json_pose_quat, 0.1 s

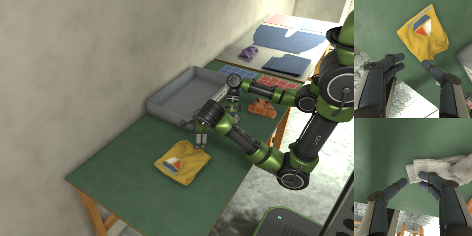R 516 -83 63, 0 0 -100, 40 -92 0, 23, tips 0 -20 145, 12 20 146, -12 20 146. L 504 252 222, 17 0 -99, 70 -71 12, 35, tips 0 27 146, 12 -26 146, -12 -25 147. Base. Camera 53 947 1004, 49 -61 -62, -80 -59 -4
{"right": {"position": [0.516, -0.083, 0.063], "rotation": [0.001, -0.979, -0.202, -0.001], "gripper": 0.023, "thumb": [0.000, -0.020, 0.145], "index": [0.012, 0.020, 0.146], "middle": [-0.012, 0.020, 0.146]}, "left": {"position": [0.504, 0.252, 0.222], "rotation": [0.032, 0.920, 0.381, 0.079], "gripper": 0.035, "thumb": [0.000, 0.027, 0.146], "index": [0.012, -0.026, 0.146], "middle": [-0.012, -0.025, 0.147]}, "base": [0.000, 0.000, 0.000]}

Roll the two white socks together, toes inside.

{"right": {"position": [0.521, -0.089, 0.040], "rotation": [0.000, -0.973, -0.232, 0.000], "gripper": 0.017, "thumb": [0.000, -0.016, 0.144], "index": [0.012, 0.016, 0.145], "middle": [-0.012, 0.016, 0.145]}, "left": {"rotation": [0.032, 0.920, 0.382, 0.078], "thumb": [0.000, 0.026, 0.145], "index": [0.012, -0.025, 0.147]}}
